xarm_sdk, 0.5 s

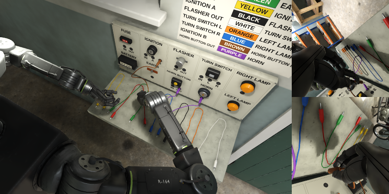R 514 -138 125, 85 12 -51, -43 71 -56, 3, tips 13 30 105, 21 47 105, 5 45 105, -9 36 47, -18 35 43. L 412 -21 164, 77 -51 -40, 63 72 30, 22, tips 13 -22 105, 20 -56 106, 6 -56 105, -9 -33 55, -18 -32 50. Base. Camera 82 -361 868, 47 27 -84, 49 -87 -1
right.set_servo_cartesian([514.1, -137.8, 124.7, -132.4, 41.0, -113.2])
right.set_gripper_position(33)
right.move_thumb(12.6, 30.3, 104.7)
right.move_index(20.7, 47.2, 105.0)
right.move_middle(5.0, 44.9, 104.9)
right.move_ring(-8.9, 35.8, 46.8)
right.move_little(-18.4, 34.9, 43.0)
left.set_servo_cartesian([412.3, -20.8, 164.2, 143.0, 60.3, 105.7])
left.set_gripper_position(228)
left.move_thumb(12.9, -21.8, 104.8)
left.move_index(20.0, -56.0, 105.6)
left.move_middle(5.6, -56.0, 105.5)
left.move_ring(-8.7, -33.5, 55.5)
left.move_little(-18.3, -32.5, 50.0)
base.move(0.0, 0.0, 0.0)

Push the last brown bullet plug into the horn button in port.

right.set_servo_cartesian([559.4, -184.6, 91.1, -95.3, 23.0, -82.9])
right.set_gripper_position(0)
right.move_thumb(12.6, 43.8, 99.8)
right.move_index(19.3, 43.1, 103.5)
right.move_middle(4.5, 37.0, 100.9)
right.move_ring(-9.1, 36.0, 46.4)
right.move_little(-18.1, 35.0, 43.1)
left.set_servo_cartesian([416.8, -48.2, 162.1, 143.0, 60.4, 105.6])
left.move_thumb(12.8, -21.9, 105.3)
left.move_index(20.0, -55.8, 105.5)
left.move_ring(-8.7, -33.4, 55.5)
left.move_little(-18.0, -32.5, 50.0)
